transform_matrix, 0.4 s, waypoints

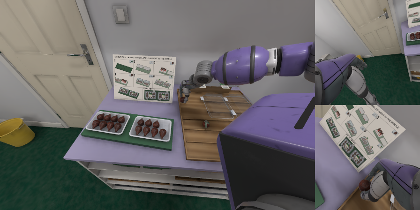R 483 -446 887, -6 2 -100, 93 -35 -7, 19, tips 15 23 124, 15 70 125, 7 45 63, -10 42 56. L 349 471 1112, 0 0 -100, -100 0 0, 96, tips 15 12 123, 21 -106 124, 4 -106 125, -13 -107 122. Base. Head -34 42. Camera 166 -47 1284, 61 -42 -68, -56 -83 0
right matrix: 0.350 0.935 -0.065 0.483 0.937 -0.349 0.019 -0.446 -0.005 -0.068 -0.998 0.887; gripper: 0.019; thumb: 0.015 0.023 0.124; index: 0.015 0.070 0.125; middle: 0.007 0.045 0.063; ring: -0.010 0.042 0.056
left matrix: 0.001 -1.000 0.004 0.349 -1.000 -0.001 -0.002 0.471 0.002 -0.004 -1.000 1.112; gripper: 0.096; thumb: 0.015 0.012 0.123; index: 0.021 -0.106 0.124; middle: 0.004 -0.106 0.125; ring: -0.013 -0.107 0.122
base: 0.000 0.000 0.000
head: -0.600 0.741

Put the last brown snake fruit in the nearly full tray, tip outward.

right matrix: 0.023 0.997 -0.074 0.441 1.000 -0.023 0.001 -0.294 -0.001 -0.074 -0.997 0.881; gripper: 0.004; thumb: 0.016 0.033 0.122; index: 0.016 0.059 0.123
head: -0.598 0.741
